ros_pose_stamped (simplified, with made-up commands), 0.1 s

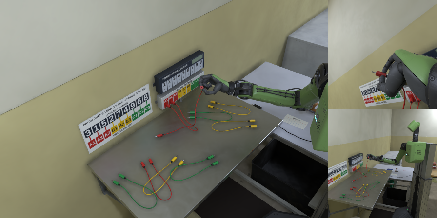R 566 -237 265, 74 66 -12, 60 -56 57, 1, tips 18 35 106, 18 57 107, 7 45 62, -10 43 56. Base. Camera 414 784 1030, 24 -72 -65, -97 -24 -8
pose: {position: {x: 0.5662, y: -0.2372, z: 0.2653}, orientation: {x: -0.585, y: -0.469, z: -0.661, w: 0.038}}
gripper: {position: 0.0010}
thumb: {thumb_x: 0.0176, thumb_y: 0.0354, thumb_z: 0.1058}
index: {index_x: 0.0185, index_y: 0.0573, index_z: 0.1074}
middle: {middle_x: 0.0065, middle_y: 0.0455, middle_z: 0.0620}
ring: {ring_x: -0.0099, ring_y: 0.0432, ring_z: 0.0557}
base: {forward: 0.0000, left: 0.0000, turn_left: 0.000}

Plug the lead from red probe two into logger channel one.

pose: {position: {x: 0.5941, y: -0.2366, z: 0.2673}, orientation: {x: -0.651, y: -0.370, z: -0.658, w: 0.074}}
gripper: {position: 0.0000}
thumb: {thumb_x: 0.0207, thumb_y: 0.0581, thumb_z: 0.0909}
index: {index_x: 0.0235, index_y: 0.0363, index_z: 0.0915}
middle: {middle_x: 0.0066, middle_y: 0.0454, middle_z: 0.0621}
ring: {ring_x: -0.0099, ring_y: 0.0432, ring_z: 0.0558}
